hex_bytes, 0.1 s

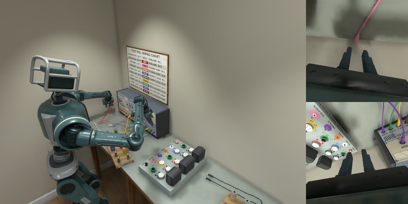R -31 718 1119, 33 93 16, -46 1 89, 25. L -506 911 1774, -23 85 48, -90 1 -44, 28. Base. Camera 1779, -1 44 90, 100 2 0

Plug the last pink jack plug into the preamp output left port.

800800800800800800C6D8217F68558257C182DBFD800800800
